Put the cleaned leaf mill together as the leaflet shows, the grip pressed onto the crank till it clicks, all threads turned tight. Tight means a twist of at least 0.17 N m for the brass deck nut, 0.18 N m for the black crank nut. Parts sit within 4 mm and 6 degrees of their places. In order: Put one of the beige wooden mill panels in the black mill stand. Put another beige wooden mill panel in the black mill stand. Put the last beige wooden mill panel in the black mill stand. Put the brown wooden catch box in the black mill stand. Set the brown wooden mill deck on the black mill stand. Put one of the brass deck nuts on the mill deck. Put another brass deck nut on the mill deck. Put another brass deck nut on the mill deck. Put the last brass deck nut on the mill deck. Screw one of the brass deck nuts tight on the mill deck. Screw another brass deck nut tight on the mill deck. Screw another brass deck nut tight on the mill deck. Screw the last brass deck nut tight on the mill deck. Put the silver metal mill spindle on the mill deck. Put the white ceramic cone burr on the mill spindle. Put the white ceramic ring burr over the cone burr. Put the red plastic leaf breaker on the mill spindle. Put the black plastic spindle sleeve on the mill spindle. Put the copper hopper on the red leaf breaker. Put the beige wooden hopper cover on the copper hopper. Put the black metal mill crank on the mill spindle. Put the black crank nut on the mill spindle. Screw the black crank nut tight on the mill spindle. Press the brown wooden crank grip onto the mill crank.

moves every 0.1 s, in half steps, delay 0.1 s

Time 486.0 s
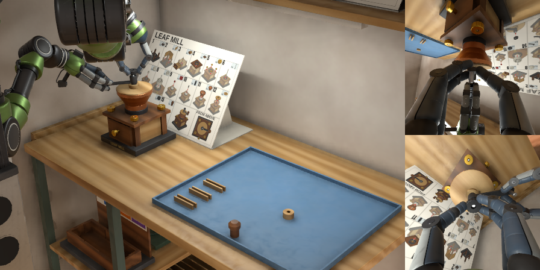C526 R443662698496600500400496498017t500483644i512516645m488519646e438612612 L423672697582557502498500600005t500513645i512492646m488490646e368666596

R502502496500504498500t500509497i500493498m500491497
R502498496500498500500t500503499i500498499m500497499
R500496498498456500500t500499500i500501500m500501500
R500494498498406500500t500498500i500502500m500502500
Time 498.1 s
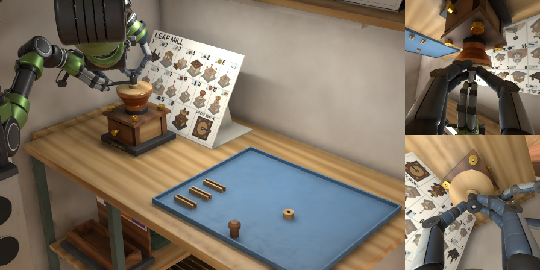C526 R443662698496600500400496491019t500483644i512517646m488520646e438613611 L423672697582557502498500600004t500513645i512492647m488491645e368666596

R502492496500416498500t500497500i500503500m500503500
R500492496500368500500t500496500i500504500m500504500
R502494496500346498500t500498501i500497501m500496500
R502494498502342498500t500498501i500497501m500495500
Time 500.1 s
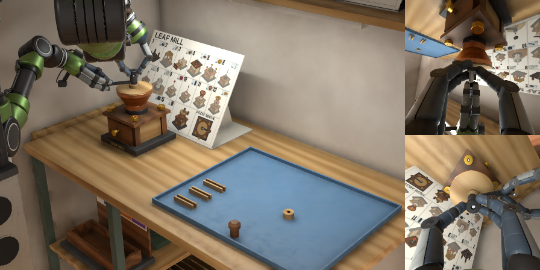C526 R443662698496600500400496498018t500481644i512514645m488517646e438612612 L423672697582557502498500600004t500513645i512492647m488491646e368666596

R502500496500502500500t500503499i500497499m500497499 Lt500492497
R502498498500498500500t500499500i500501500m500501500 Li500506497
R502496498500456500500t500498500i500502500m500502500
R502494498498406500500t500497500i500503500m500503500
R502494498500366500500t500497500
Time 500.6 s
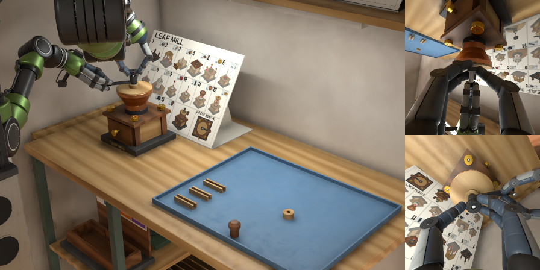C526 R443662698496600500401496488022t500480644i512517646m488520646e438616610 L423672697582557502498500600004t500513645i512493646m488491646e368666596

R502494498500346498500t500501502i500502501m500497501
R502496498502342498500 Lt500494498i500505498m500504499
R500496498504348498500t500502501 Lt500495498i500504498m500503499
R500498498504386500500t500504500m500496500
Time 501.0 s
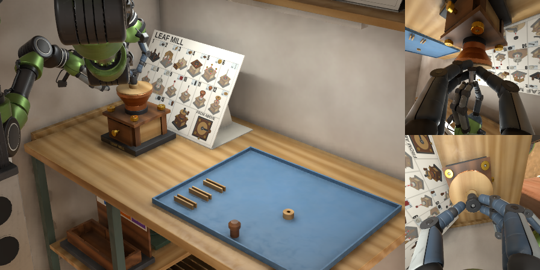C526 R443662698497600495439495421023t500479646i512520647m488519647e441628603 L423672697582557502498500600004t500513645i512493646m488491646e368666596

R502500498504438500500t500506498i500495499m500495498
R502504498502516500500t500511496i500490497m500491497
R502508496500584500500t500515494i500487496m500487495 Lt500493498i500505498m500504499
R502508496500632500500t500512495i500491497m500489496 Lt500493497i500506497m500505498
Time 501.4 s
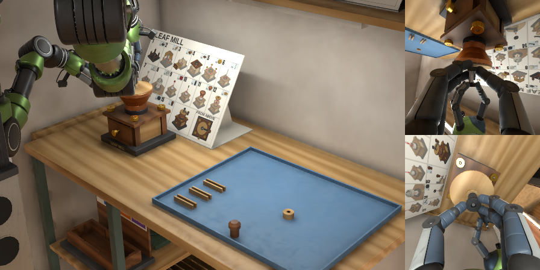C526 R443662698499600496463496407018t500482645i512517646m488517647e442629602 L423672697582557502498500600004t500513645i512492646m488491646e368666596

R502506496500654500500t500512495i500490497m500488496 Lt500492497
R504504496502660498500t500513495i500489496 Lt500495498i500504498m500503499
R504504496502654496500t500509497i500492498m500491497
R504500496499616494500t500503499i500497499m500497499
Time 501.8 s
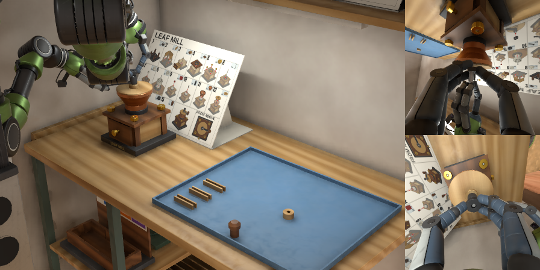C526 R443662698495600498408495460017t500483644i512517646m488516646e439619608 L422672697582557502498500600004t500513645i512492646m488491646e368666596

R503498494500564496500t500499500i500501500m500501500
R501496494500486498500t500498500i500502500m500502500
R502494496500418500500t500497500i500503500m500503500
R500494496500370500500t500496500i500504500m500504500
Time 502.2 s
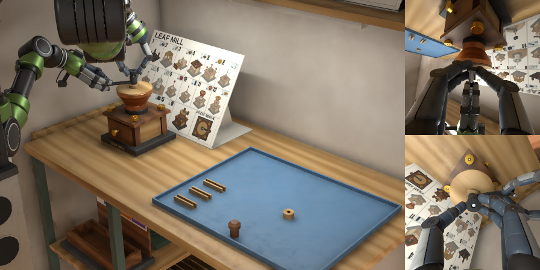C526 R443662698496600500401496487021t500481644i512519646m488518646e438616610 L423672697582557502498500600004t500513645i512492646m488491646e368666596

R502494496500348498500t500500501i500499500m500499500
R502496496502342498500t500507499i500494499m500493499
R502496498504348498500t500513496i500489497m500488497
R500498500504386498500t500514494i500488496m500488495
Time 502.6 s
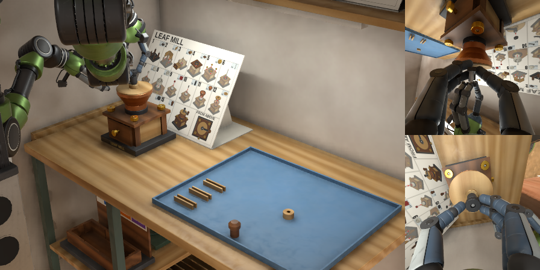C526 R443662698497600496439495421020t500481645i512518646m488518646e441628602 L423672697582557502498500600004t500513645i512492646m488491646e368666596

R502500500504438500500m500489496
R502504498502516500500t500513495i500489497m500488496
R502506496500584500500
R502506496500632500500t500508498i500494499m500492498
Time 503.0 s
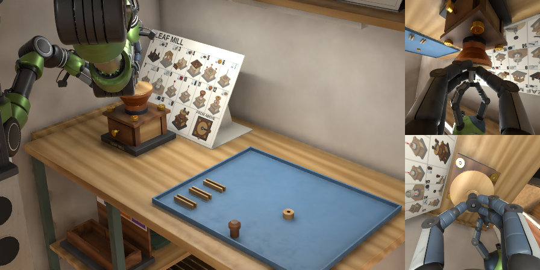C526 R443662698499600496463496407017t500483644i512516646m488517646e442630602 L423672697582557502498500600004t500513645i512492646m488491646e368666596

R502506496502654498500t500509497i500493498m500491497 Lt500494498i500505498m500504499
R502504498502660498500t500511496i500491497m500489496 Lt500495498m500503499
R504504496502654496500t500509497i500493498m500491498
R504502496500616496500t500503499i500498499m500497499
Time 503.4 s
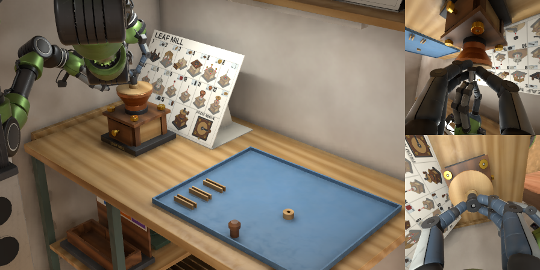C526 R443662698495600498409495460017t500482644i512516646m488516646e438618609 L422672697582557502498500600004t500513645i512492646m488491645e368666596

R503498494500564496500t500499500i500501500m500501500
R503496494500486498500t500498500i500502500m500502500
R502494496500418498500t500497500i500503500m500503500
R502494496500370498500t500496500i500504500m500504500
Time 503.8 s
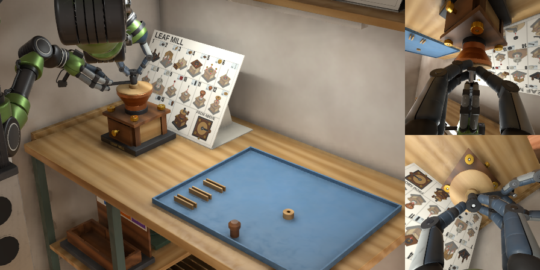C526 R443662698496600500401496487021t500480644i512519646m488518646e438616610 L423672697582557502498500600004t500513645i512492646m488491645e368666596

R502494496500348498500t500499501i500499500m500499500
R502496496502342498500t500507499i500494499m500493499
R502496498502350500500t500513496i500489497m500488497
R500498500504386500500t500498501i500499501m500501501
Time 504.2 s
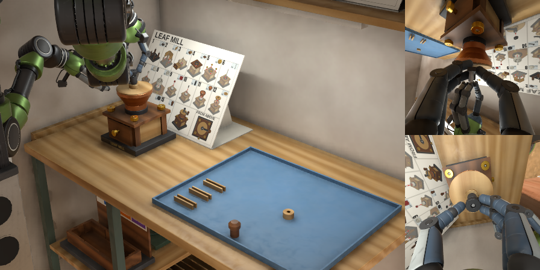C526 R443662698497600496439495421020t500481644i512518646m488517646e441628602 L423672697582557502498500600004t500513645i512492646m488491645e368666596

R502500500504438500500t500501500i500499500m500498500
R502504498502516500500t500507498i500495499m500493498
R502508496500584500500t500514494i500490496m500488495
R502508496500632500500t500513495m500489496 Lt500494498m500504499
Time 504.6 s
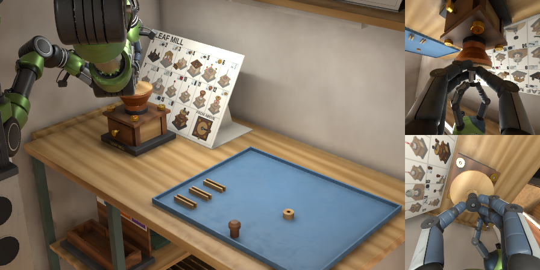C526 R443662698499600496463496407018t500482644i512517646m488517646e442630602 L423672697582557502498500600004t500513645i512492646m488491645e368666596

R502506496500654498500t500513496i500490497m500488496 Lt500493498i500506498m500505499
R502504496502660498500i500490497 Lt500495498i500504498m500503499
R504504496502654496500t500509497i500492498m500491497
R504502496502616496500t500503499i500497499m500497499
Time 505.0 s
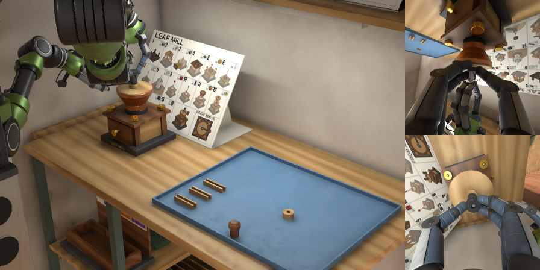C526 R443662698495600499405495469017t500483644i512516645m488517646e438619608 L422672697582557502498500600004t500513645i512492647m488491645e368666596

R503498494500564496500t500499500i500501500m500501500
R502496496498486498500t500498500i500502500m500502500
R502494496498418498500t500497500i500503500m500503500
R500494496500370500500t500497500i500503500
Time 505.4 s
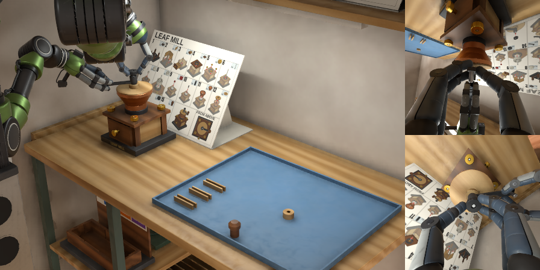C526 R443662698496600499401496487021t500481644i512519646m488519646e438616610 L423672697582557502498500600004t500513645i512492646m488491645e368666596

R502494496500348500500t500499501i500500501m500499500
R502494496502342500500t500506499i500494499m500494499
R502496498504348498500t500513496i500489497m500489497
R502498500504386498500t500514495i500489496m500489496
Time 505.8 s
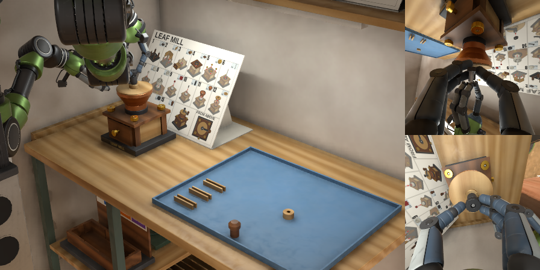C526 R443662698497600495439494421020t500481644i512518646m488518646e442628603 L423672697582557502498500600004t500513645i512492646m488490645e368666596

R502500500504438498500i500490497m500489497
R502504498502516500500t500512496
R502506496502584500500 Lt500494498i500505498m500504499
R502506496500632500500m500489496 Li500506498m500505499
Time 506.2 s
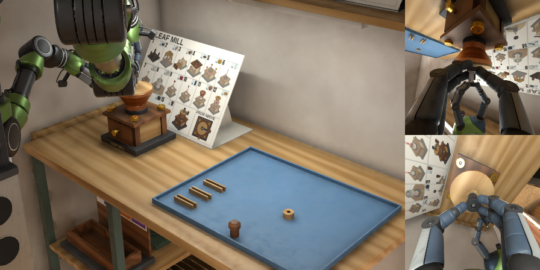C526 R443662698499600496463496407017t500483644i512517645m488517646e442629602 L423672697582557502498500600004t500513645i512492646m488490645e368666596

R502506496500654500500 Lt500493497
R502506496502662498500 Lt500495498i500504498m500503499
R504506496502654496500
R503504494499614494500
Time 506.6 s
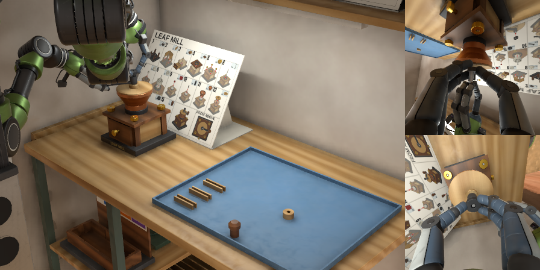C526 R443662698495600498409495460017t500483644i512516645m488516646e438618608 L423672697582557502498500600004t500513645i512492647m488491646e368666596

R505504493500568496500
hold
hold
hold
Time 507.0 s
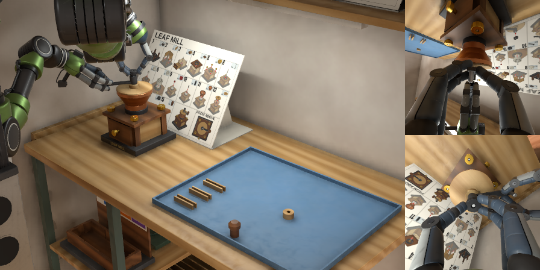C526 R443662698496600500400496497017t500483644i512517645m488516646e438612612 L423672697582557502498500600004t500513645i512492646m488491645e368666596

hold
R502502496500504498500t500509497i500493498m500492498 Lt500493498i500506498m500505499
R502500496500498498500t500503499i500497499m500497499 Lt500493497i500507497
R502498496500458500500t500499500i500501500m500501500
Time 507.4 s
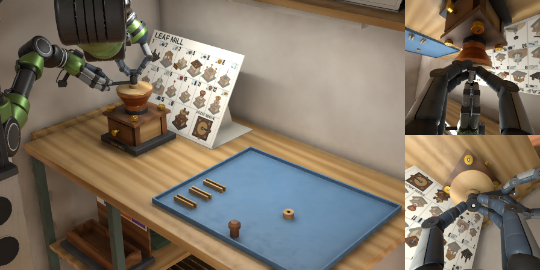C526 R443662698496600500400496498018t500482644i512517646m488517646e438612612 L423672697582557502498500600004t500513645i512492647m488491646e368666596

R502496496498408500500t500498500i500502500m500502500
R502496496500366500500t500497500i500503500m500503500
R502496496500346498500t500499501i500499500m500499500 Lt500495498i500504498m500503499
R502496496502340498500t500506499i500494499m500494499
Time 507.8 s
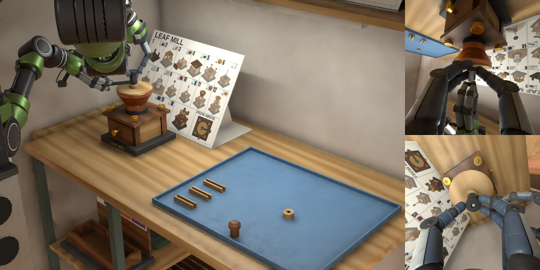C526 R443662698496600497417495444023t500479644i512520646m488519646e439623606 L423672697582557502498500600004t500513645i512492646m488491646e368666596

R500496498504348498500t500513496i500490497m500489497
R502498500504386498500t500514495i500489497m500489497
R502500500504438500500t500513495i500489497m500489496
R502504498502516500500
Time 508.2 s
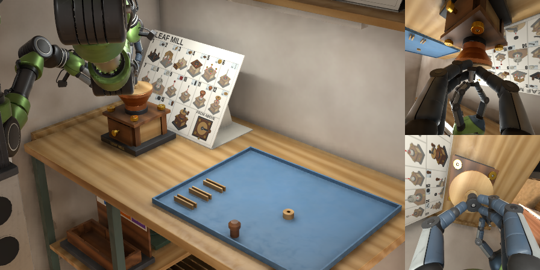C526 R443662698499600496470496405017t500482644i512517646m488517646e443630601 L423672697582557502498500600004t500513645i512492647m488490646e368666596

R502506496500584500500 Lt500494498i500505498m500504499
R502506496500632500500m500489496 Li500506498m500505499
R502506496500654500500 Lt500493497i500507497
R504506496502662498500 Lt500495498i500504498m500503499
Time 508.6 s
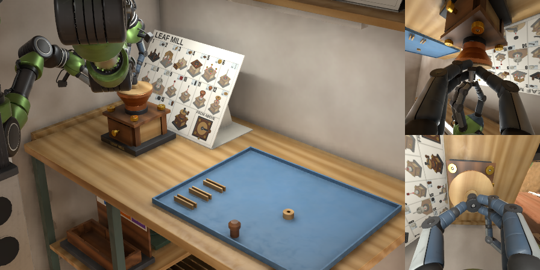C526 R443662698496600497426495433017t500483644i512516646m488516646e440625604 L423672697582557502498500600004t500513645i512492647m488491646e368666596

R504504496502654496500t500509497i500493498m500492498
R504502496499618494500t500503499i500497499m500497499
R503500494500566496500t500499500i500501500m500501500
R503498494500488496500t500498500i500502500m500502500
